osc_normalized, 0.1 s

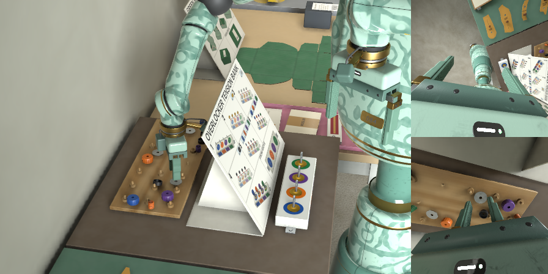R 347 -443 48, -1 -1 -100, 47 89 -1, 35. L 389 134 466, 0 0 -100, 0 -100 0, 110. Base. Camera 1264 729 1080, -56 -64 -53, -75 66 -1

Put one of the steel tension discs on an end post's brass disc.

[0.000, 0.008, -0.017, 0.000, 0.000, -0.028, 0.36, 0.000, 0.000, 0.000, 0.000, 0.000, 0.000, -1.00, 0.000, 0.000, 0.000]
